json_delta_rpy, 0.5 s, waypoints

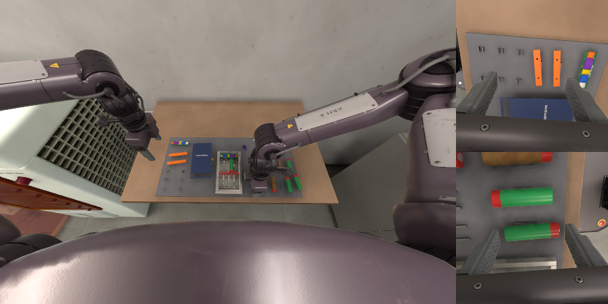R 335 -103 32, 0 0 -100, -100 -2 0, 76. L 433 269 158, 0 0 -100, 100 -2 0, 80. Base. Head 0 58. Camera 125 1 623, 53 0 -85, 0 -100 0

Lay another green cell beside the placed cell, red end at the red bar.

{"right": {"position": {"x": -0.2, "y": -0.1, "z": -0.2}, "rotation": {"roll": -0.1, "pitch": 0.0, "yaw": 0.0}, "grip": 0.53}, "left": {"position": {"x": -0.1, "y": 0.2, "z": 0.1}}, "base": {"forward": 0.0, "left": 0.1, "turn_left": 0.0}}
